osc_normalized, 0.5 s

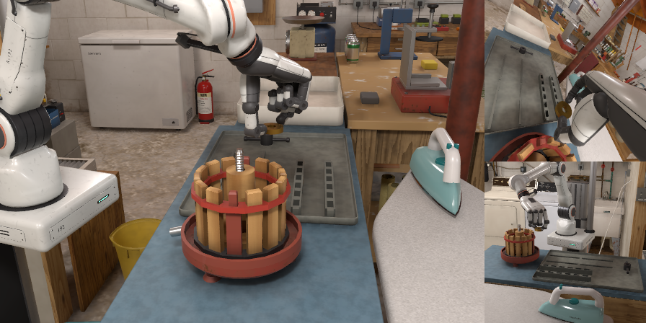R 653 82 219, 6 10 -99, 37 92 11, 23, tips 24 35 155, 24 95 157, 10 63 89, -14 61 79, -31 60 72. Base. Camera 941 -816 538, -34 86 -38, 93 36 -2

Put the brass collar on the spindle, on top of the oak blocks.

[-0.076, -0.638, 0.260, 0.031, -0.014, -0.003, 0.88, 0.000, 0.000, 0.000, 0.000, 0.000, 0.000, 0.000, 0.000, 0.000, 0.000, 0.000, 0.000, 0.000, 0.000, 0.000, 0.000, 0.000, 0.000]
